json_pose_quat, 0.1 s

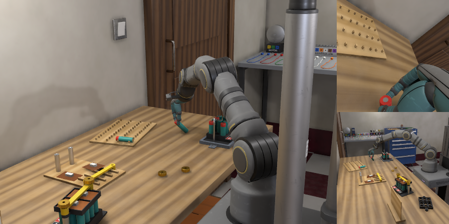R 530 -405 54, 0 0 -100, 77 -64 0, 7, tips 13 24 104, 13 50 105, 6 38 54. Base. Camera -256 895 573, 51 -81 -30, -85 -53 -3
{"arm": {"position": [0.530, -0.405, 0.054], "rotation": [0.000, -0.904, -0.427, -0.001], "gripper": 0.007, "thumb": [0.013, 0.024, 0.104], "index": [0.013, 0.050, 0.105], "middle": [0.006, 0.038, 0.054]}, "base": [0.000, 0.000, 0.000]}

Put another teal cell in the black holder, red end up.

{"arm": {"position": [0.529, -0.406, 0.070], "rotation": [0.060, -0.894, -0.424, -0.133], "gripper": 0.000, "thumb": [0.014, 0.036, 0.102], "index": [0.015, 0.039, 0.102], "middle": [0.006, 0.037, 0.054]}}
